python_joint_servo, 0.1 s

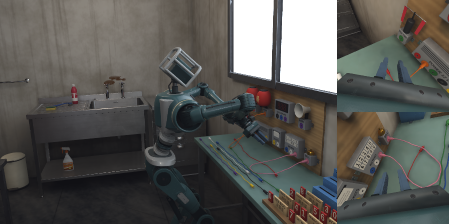R joints 108 29 -122 114 -123 97 -29, 500 -222 136, 53 -57 -63, -82 -52 -23, 27. L joints 102 31 -115 112 -128 99 -54, 513 215 136, 55 53 -65, 69 -72 -1, 27. Torso joints 349. Base. Camera -369 -1802 717, 19 96 -22, 98 -20 -4
right.servo_j([1.892, 0.498, -2.137, 1.986, -2.146, 1.687, -0.515])
right.gripper.move(0.027)
left.servo_j([1.784, 0.548, -1.999, 1.954, -2.228, 1.723, -0.944])
left.gripper.move(0.027)
torso.move(0.349)
base.move(0.000, 0.000, 0.000)

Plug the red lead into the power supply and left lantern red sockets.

right.servo_j([1.891, 0.582, -2.172, 1.964, -2.106, 1.716, -0.533])
left.servo_j([1.746, 0.485, -1.982, 1.888, -2.186, 1.783, -0.869])
